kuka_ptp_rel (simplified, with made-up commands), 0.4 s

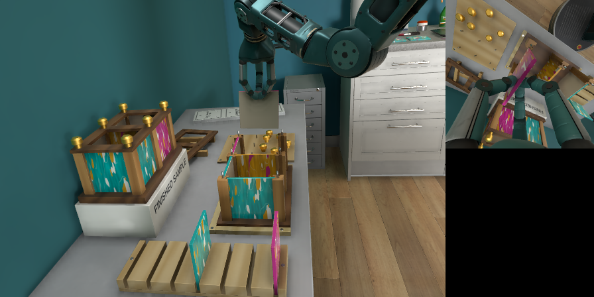R joints -35 29 88 -33 -89 -131, 526 236 249, 6 3 -100, -93 36 -5, 2, tips 0 -14 152, 6 3 150, -5 3 152. Torso joints 833. Base. Camera -408 473 525, 91 -12 -40, -18 -98 -11

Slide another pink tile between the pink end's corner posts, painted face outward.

PTP_REL {A1 -0.09, A2 -0.50, A3 -1.03, A4 -0.08, A5 1.24, A6 0.89}
GRIP(14.2)
